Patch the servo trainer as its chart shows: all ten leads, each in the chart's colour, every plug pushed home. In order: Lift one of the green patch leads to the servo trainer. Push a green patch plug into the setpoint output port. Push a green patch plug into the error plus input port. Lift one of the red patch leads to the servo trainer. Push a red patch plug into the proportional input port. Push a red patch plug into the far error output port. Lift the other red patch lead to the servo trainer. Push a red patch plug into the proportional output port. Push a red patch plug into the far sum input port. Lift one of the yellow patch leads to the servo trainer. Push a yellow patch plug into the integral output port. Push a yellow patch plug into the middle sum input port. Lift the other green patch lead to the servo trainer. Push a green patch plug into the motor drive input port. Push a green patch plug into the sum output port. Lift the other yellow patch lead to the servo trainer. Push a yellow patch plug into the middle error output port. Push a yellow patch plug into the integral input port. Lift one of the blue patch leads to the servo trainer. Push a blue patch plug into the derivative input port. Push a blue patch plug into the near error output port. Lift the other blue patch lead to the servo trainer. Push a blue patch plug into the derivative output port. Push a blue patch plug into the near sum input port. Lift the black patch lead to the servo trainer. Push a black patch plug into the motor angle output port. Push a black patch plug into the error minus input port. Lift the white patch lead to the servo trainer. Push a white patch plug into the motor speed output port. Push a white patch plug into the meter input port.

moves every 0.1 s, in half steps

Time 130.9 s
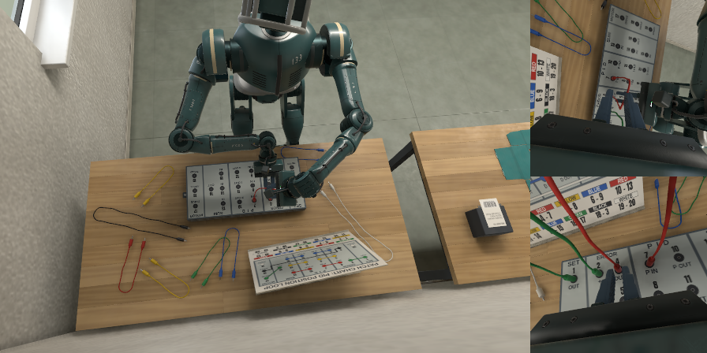C570 R516789339509574433401501488014e437745372 L516752327456588515494480598025e585719376

R477416520506492502500e474450495 L520462490497478490500
R473408509508490503500 L512480491495462486500
R470402503509488504500 L506492492492450484500
R468396499511486506500 L505498494491444486500e524474505
R466400499511486506500e463438509 L503498492490444487500e520474507
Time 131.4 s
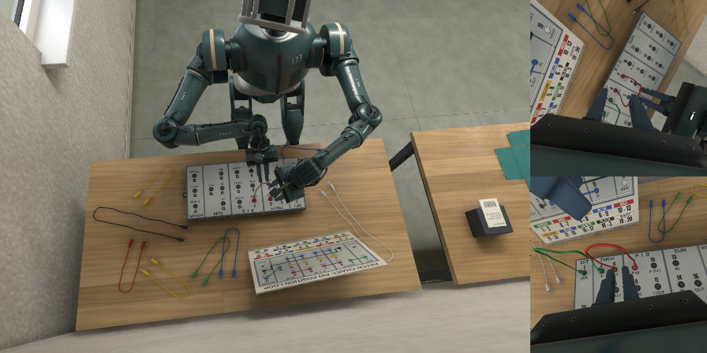C570 R509764342513579440402499478014e428730372 L519746325465593496457488590038e590712378

R457412500509486504500e454444518 L504498491489444492500e516480505
R446428499509486504500 L503496492486444495500e512478504
R428454499510486503500 L504498491485442496500
R412472496509486502500 L503496492484442501500
R402486496509484502500 L503494492482444504500
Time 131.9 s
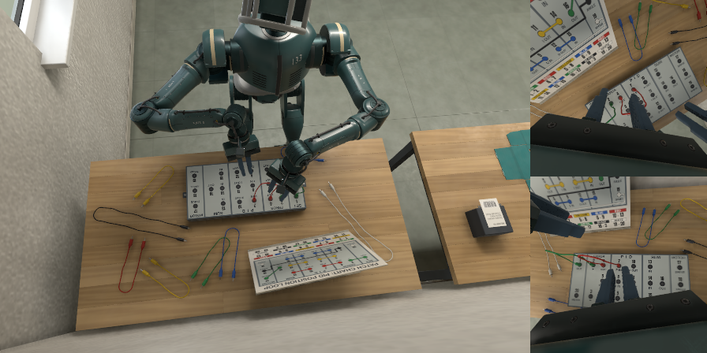C570 R492747342518584449406499465014e411721382 L520745322479593469417500556038e594707379

R401490498509486502500 L505494494481448506500
R416492499508488503500 L504496495484456508500
R438492499506492502500 L502498497488468506500
R470494497503496500500 L502498497493484502500
hold
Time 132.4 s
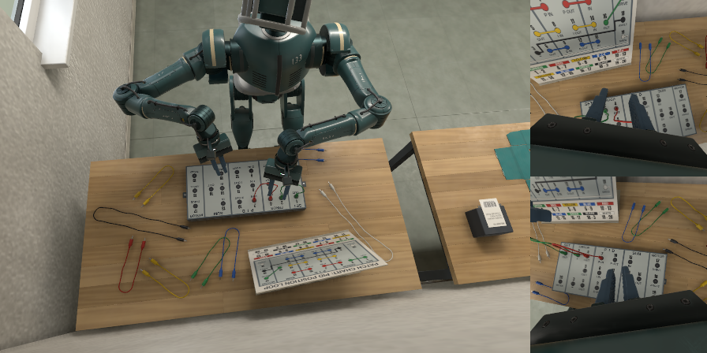C570 R473744341522586455410501456014e397721397 L521744321488587451403501525038e594704380

hold
R500502500 L500502500502500501500
hold
L500500500 B501497500
B502492500
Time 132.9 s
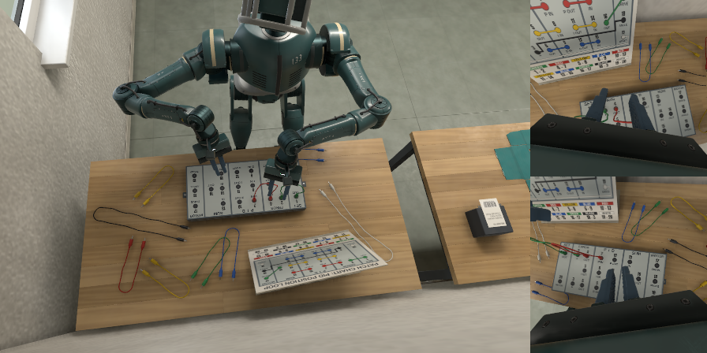C570 R473744341522586455410500456014e397721397 L521744321488587452403500524038e594705380

B503487500
B504481500
B505476500
B506472500
B506469500
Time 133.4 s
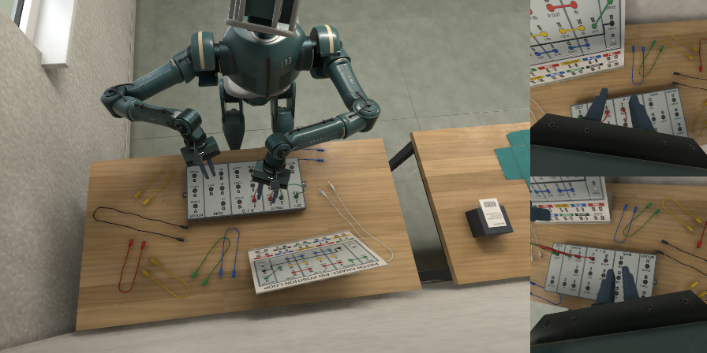C570 R464744338522587455410500456014e386721394 L512744318488587452403500524038e584705376

B507467500
B508465500
B508463500
B508463500
B508464500
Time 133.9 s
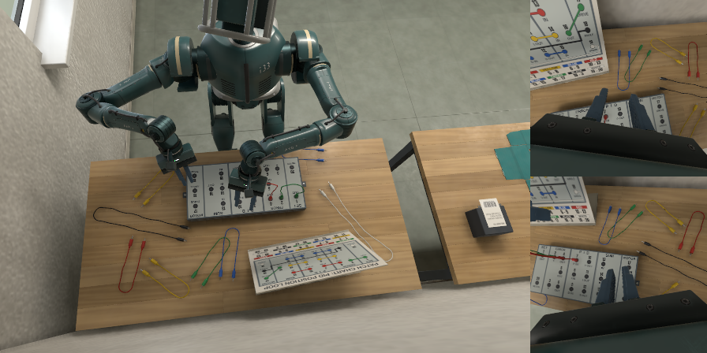C570 R446744332522587455410500456014e368721388 L493744312488587452403500524038e565705370

B507467500
B506469500
B506472500
B505476500
B504481500
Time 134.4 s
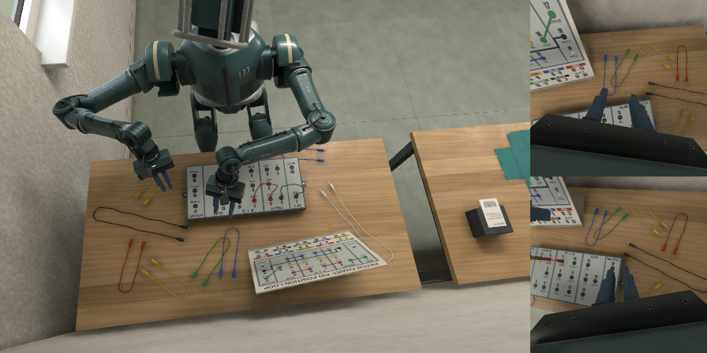C570 R429744327522586455410500456014e352721383 L477744307488587452403500524038e549705365

B503486500
B502492500
hold
hold
hold
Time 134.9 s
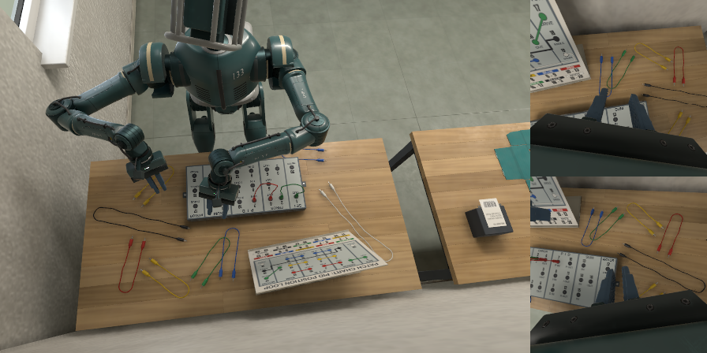C570 R425744325522587455410500456014e348721381 L472744305488587452403500524038e546705364

hold
hold
hold
R500502497 L503500502
R492510484500504500500 L514500511
